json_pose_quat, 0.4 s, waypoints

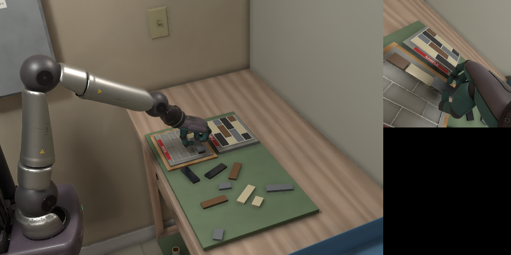R 556 183 60, 7 1 -100, 98 17 7, 11, tips 17 28 107, 18 64 108, 6 45 63, -10 42 56, -22 42 51. Base. Camera 344 -1052 969, 13 82 -56, 98 -20 -7
{"arm": {"position": [0.556, 0.183, 0.060], "rotation": [0.023, 0.643, 0.765, 0.023], "gripper": 0.011, "thumb": [0.017, 0.028, 0.107], "index": [0.018, 0.064, 0.108], "middle": [0.006, 0.045, 0.063], "ring": [-0.010, 0.042, 0.056], "little": [-0.022, 0.042, 0.051]}, "base": [0.000, 0.000, 0.000]}

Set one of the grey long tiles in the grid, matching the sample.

{"arm": {"position": [0.533, 0.200, 0.046], "rotation": [0.026, 0.651, 0.758, 0.027], "gripper": 0.000, "thumb": [0.017, 0.034, 0.104], "index": [0.019, 0.057, 0.105], "middle": [0.006, 0.044, 0.063], "ring": [-0.010, 0.041, 0.058], "little": [-0.021, 0.041, 0.052]}}
